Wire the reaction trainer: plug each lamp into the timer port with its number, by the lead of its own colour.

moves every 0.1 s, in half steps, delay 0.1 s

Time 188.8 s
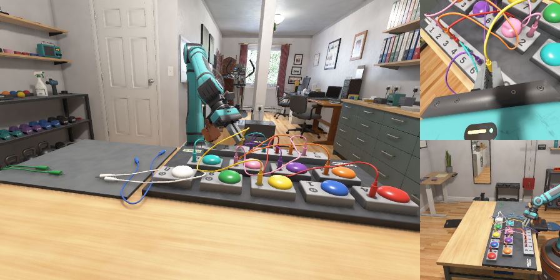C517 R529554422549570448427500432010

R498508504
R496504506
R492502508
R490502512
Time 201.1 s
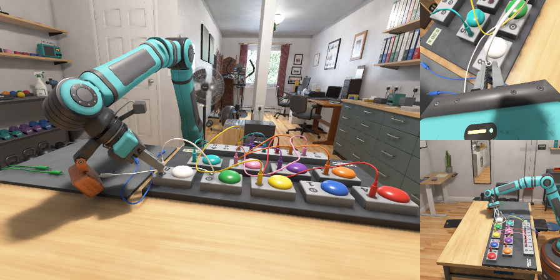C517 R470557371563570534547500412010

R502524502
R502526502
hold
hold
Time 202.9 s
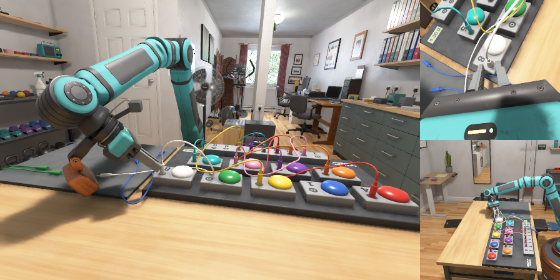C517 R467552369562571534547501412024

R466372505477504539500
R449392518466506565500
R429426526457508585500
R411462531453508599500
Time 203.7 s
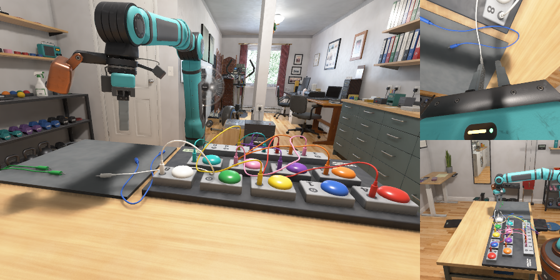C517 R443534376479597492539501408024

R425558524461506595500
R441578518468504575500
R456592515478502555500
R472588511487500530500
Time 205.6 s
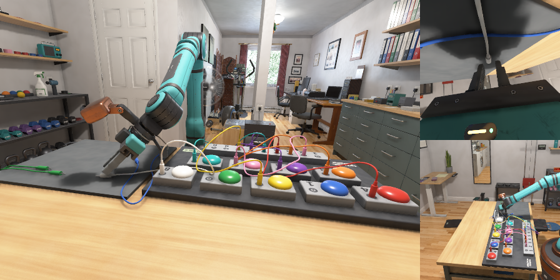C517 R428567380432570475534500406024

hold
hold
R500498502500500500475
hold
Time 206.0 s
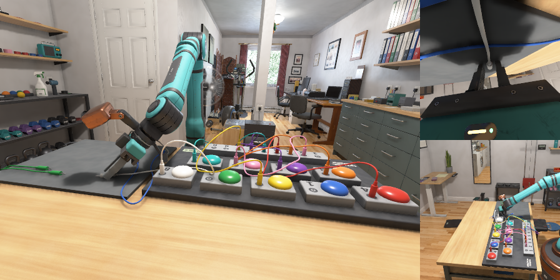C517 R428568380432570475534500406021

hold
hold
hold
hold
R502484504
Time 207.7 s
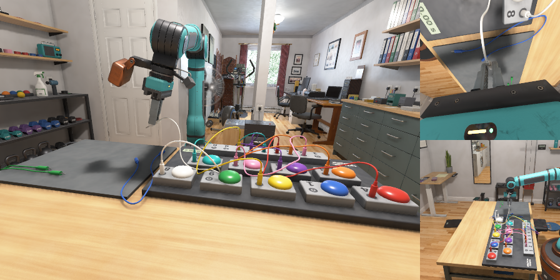C517 R464533402488599501484499401010

R629484582480558421500
R629484580474558425500
R631484582468556429500
R633488584464552437500
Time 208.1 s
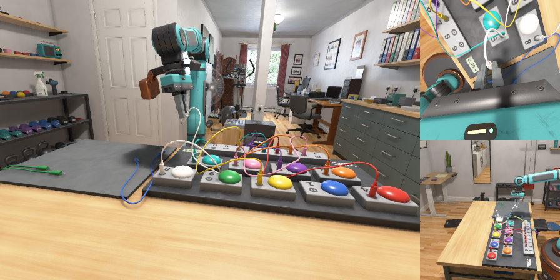C517 R486531415529594483452499412010

R633494586462550443500
R629522582465544453500
R618552578469536461500
R594584561479524475500
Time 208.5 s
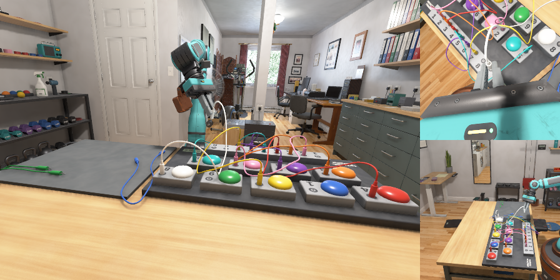C517 R508533429546576455431499428010

R563598544
R535588525
R518566513
R508536506500500500500
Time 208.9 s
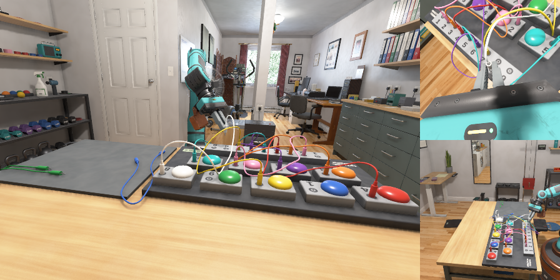C517 R516547434548571449427500432010

hold
R500504502
hold
hold
hold
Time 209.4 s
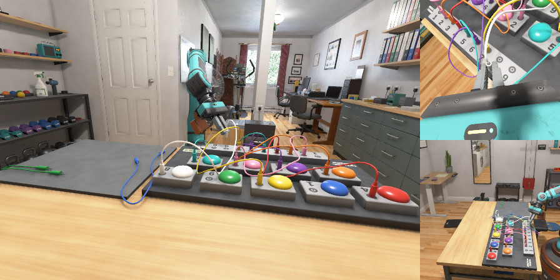C517 R517550434548571449427500432010

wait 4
R502500502
hold
hold
hold
R500500486
R499500472498500498500
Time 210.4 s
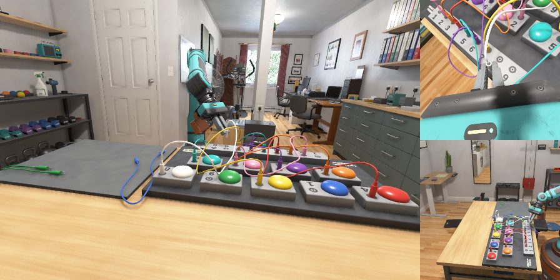C517 R517550434548571449427500432010

R499504456496500498500
R499506454496500496500
R499510464
R499514478
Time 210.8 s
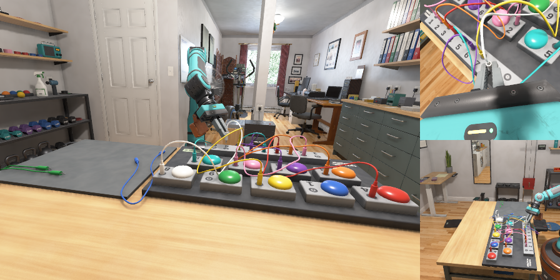C517 R516551427549569448427500432010

R500516492
R500514498
R500514502
R500512502
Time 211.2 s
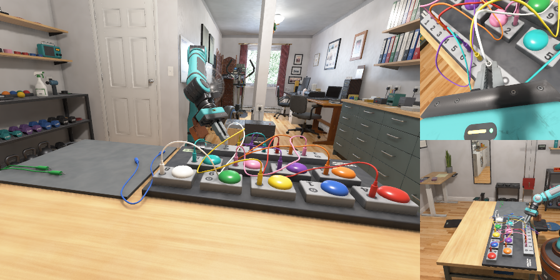C517 R516554425549569447427500432010

R500510502
hold
hold
hold
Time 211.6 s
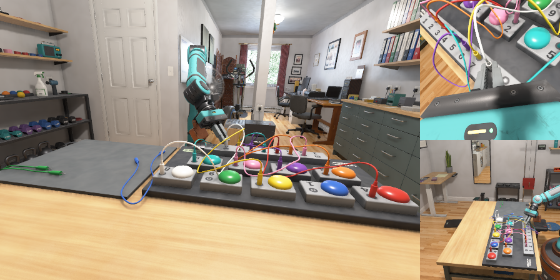C517 R516555425550569447427500432010

R500504502
R500512502
R500518500
R500522500
R500522500
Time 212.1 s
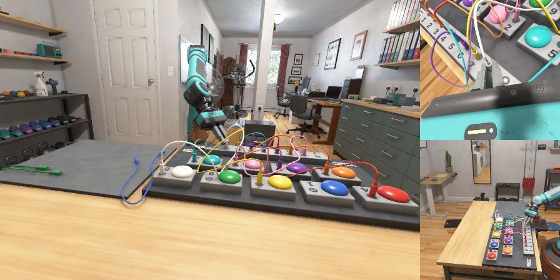C517 R516557425550569447427500432010

R502522500
R502522500
hold
hold
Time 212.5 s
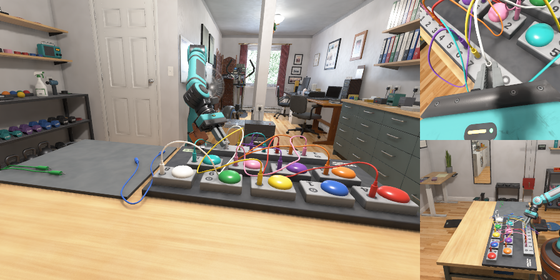C517 R516558425550568446427500432010

R500504500
R500496500
R500494500
hold
R500494502
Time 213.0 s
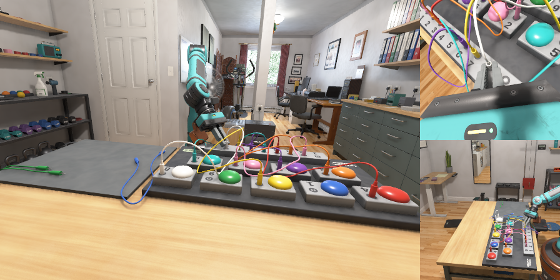C517 R516558425549570448427501432010

hold
hold
R500496500498500500514
hold
R494490506
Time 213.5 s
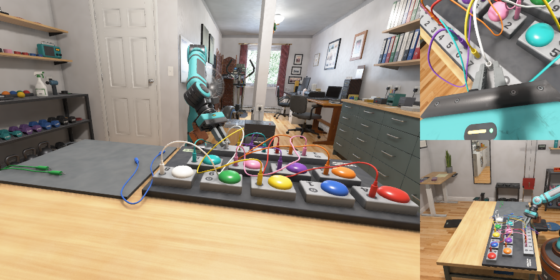C517 R516558425549569448427500432024

R488478514
R483452523504500506500
R479426525512500512500
R481400519527500525500
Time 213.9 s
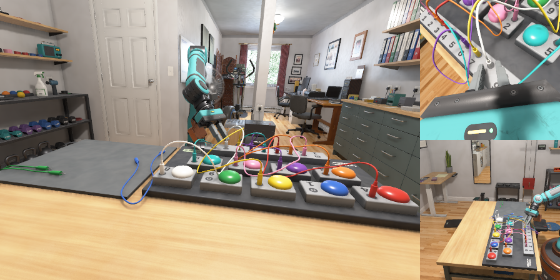C517 R514552428548572449427500432024

R478390507541502537500
R450396490549506545500
R409416473551512546500
R373448462551516544500
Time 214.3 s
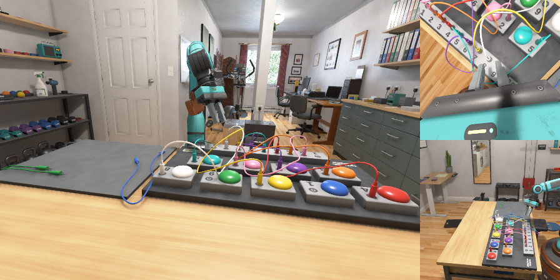C517 R507535427528591469425500433024

R353476457551518542500
R345496455551520540500
R342504453553520540500
R345508455555520540500
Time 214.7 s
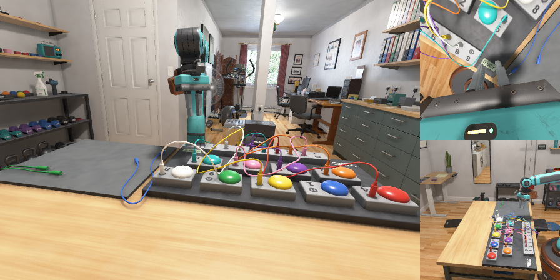C517 R481532420504600496418501442024

R345510455557520538500
R349522457555520534500
R353538459553518530500
R373564464553516530500
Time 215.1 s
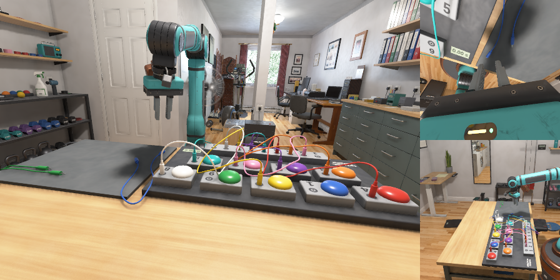C517 R456535412486595528412501452024

R397584471555512530500
R431588482559508530500
R460576489559502530500
R480558497547500523500
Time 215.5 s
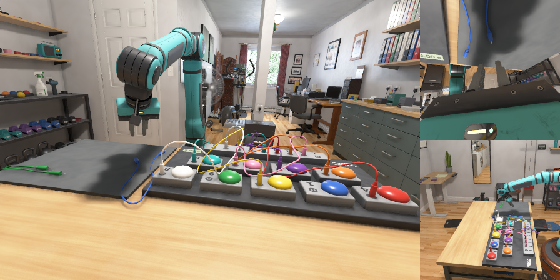C517 R442549408473577558409500457024

R490540498530498515500
R494524502
hold
hold
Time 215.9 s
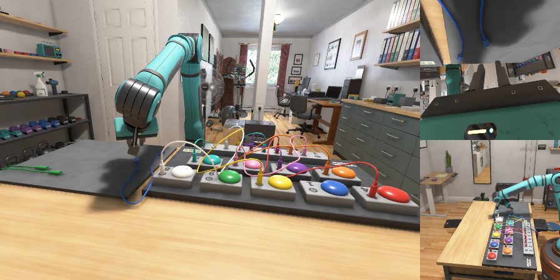C517 R440554408468567567410500457024

hold
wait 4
R500512502
R500528504
R500552504
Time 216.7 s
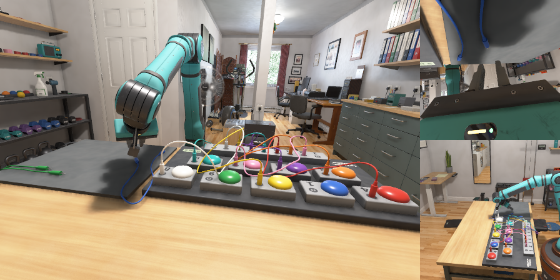C517 R441555408468567567410500457024

R500566504
R500562502500498500500
R500548502
R500524502
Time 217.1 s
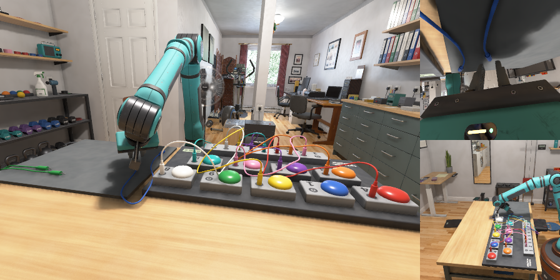C517 R441566408468567567410500456024

hold
hold
R498498502
R498498502500500500475
hold
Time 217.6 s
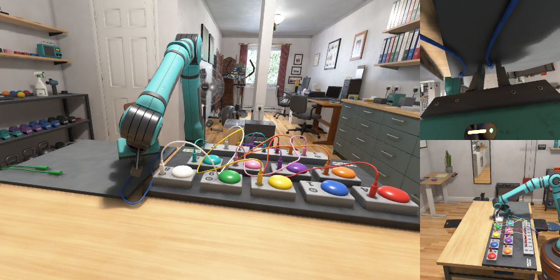C517 R441568408467567567410500456024

hold
hold
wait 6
R502486502
R506470502
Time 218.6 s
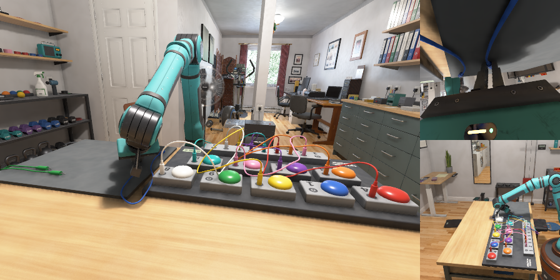C517 R440568408467567567410500456010

R516440502498498500500
R526412503496496498500
R544386503488484494500
R562372504482472489500
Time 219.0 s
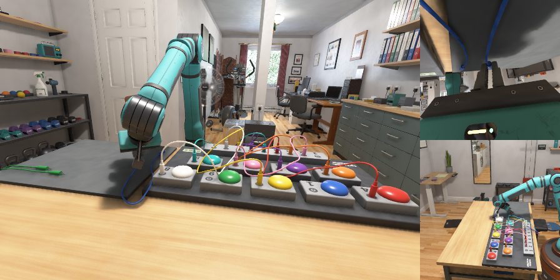C517 R443558408467568566411500455010

R584376503473460483500
R604390503469452477500
R620416502465444471500
R632436500465440465500
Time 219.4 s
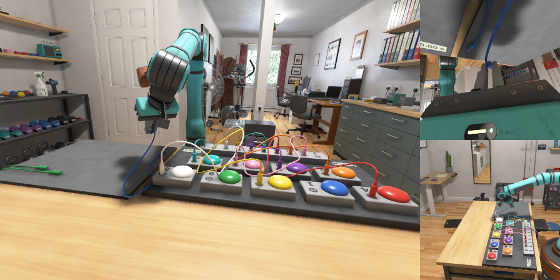C517 R458538408461580546424500435010

R640456496467434457500
R642466488468432451500
R641476476474428447500
R639480464478428443500
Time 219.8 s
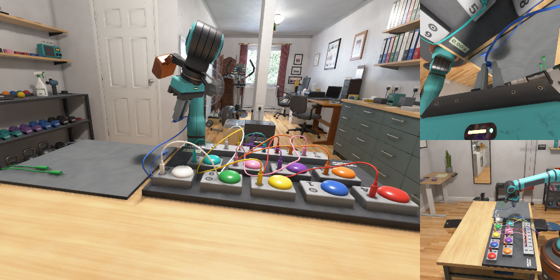C517 R481531407470594516454501411010

R634486448484426440500
R630488438490426438500
R626492428496426438500
R620496420502426438500
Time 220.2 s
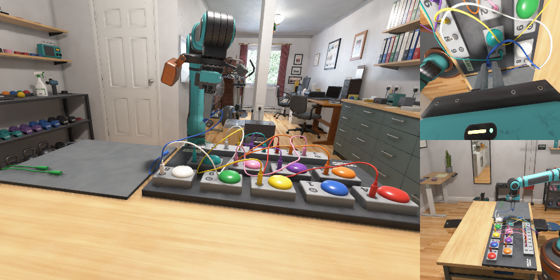C517 R504528398500600502496502400010

R617498414508428440500
R613500410514430444500
R613500406520434447500
R613500404525438451500
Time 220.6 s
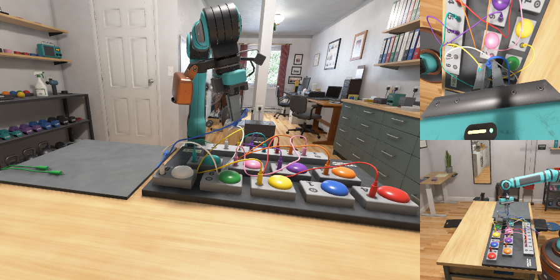C517 R524528384530595513538501408010

R611502401527442457500
R605506399527448463500
R595534403525454469500
R583566411523462475500
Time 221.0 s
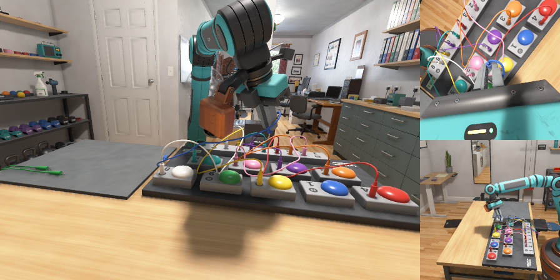C517 R542528367542582539567501426010

R562596434516474484500
R541604455
R521586479504496496500
R508560492
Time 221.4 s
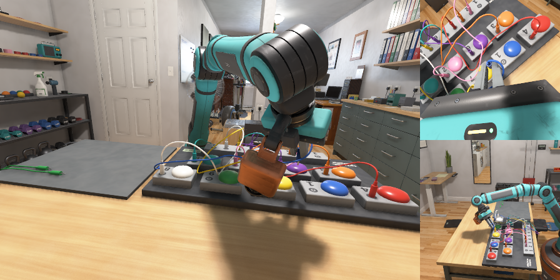C517 R553543356542574552577500437010

R502534496
hold
hold
hold
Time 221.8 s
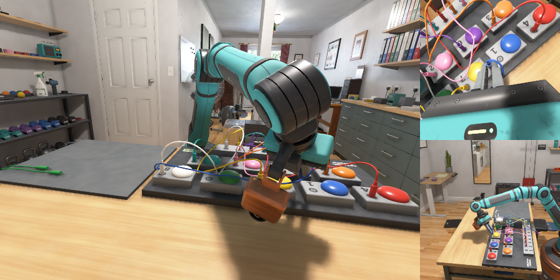C517 R554550355543574552577500436010

hold
hold
hold
hold
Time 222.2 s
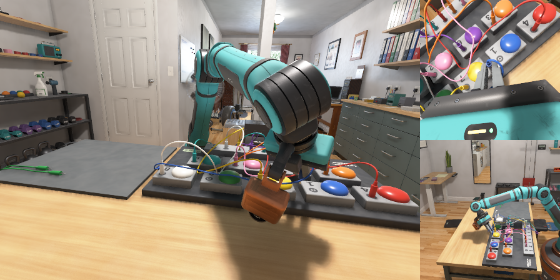C517 R554550355543574552577501436010

hold
hold
hold
hold
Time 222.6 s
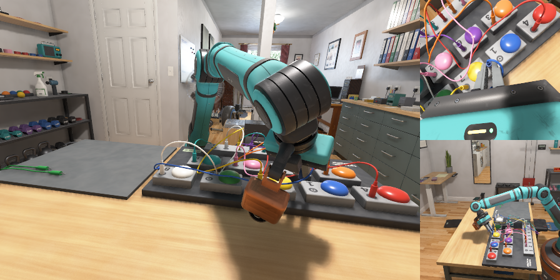C517 R554550355543574552577501436010

hold
R512500504498500500500
R528502505
R544504505
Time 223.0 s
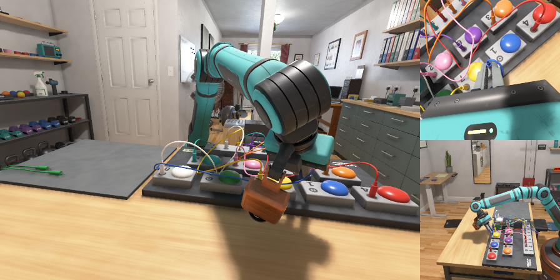C517 R554550355543574552577500436010

R548504505
R536508505
R522514505
R508516504
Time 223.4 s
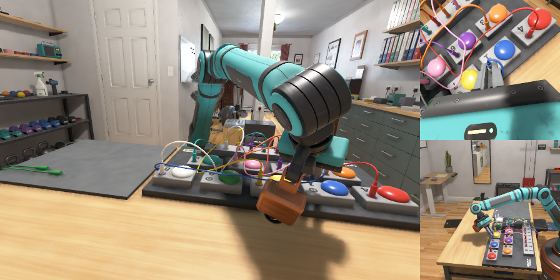C517 R562552355542574552577500437010

R502514502
R500512500
R500510502
R498508502
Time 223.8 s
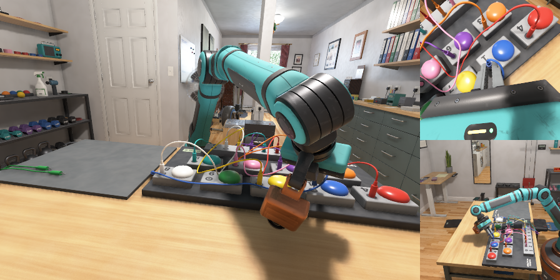C517 R563554355543574552577500436010

hold
hold
hold
R500506502
R500514502
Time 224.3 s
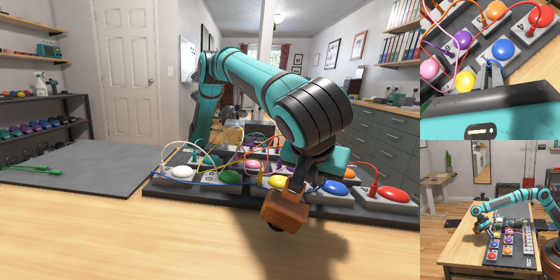C517 R562555355543574552577500436010

R500520502
R500522504
R500524504
R500524504
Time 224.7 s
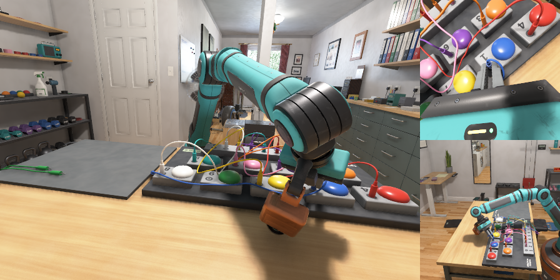C517 R563558355543574552577500436010

hold
hold
hold
hold
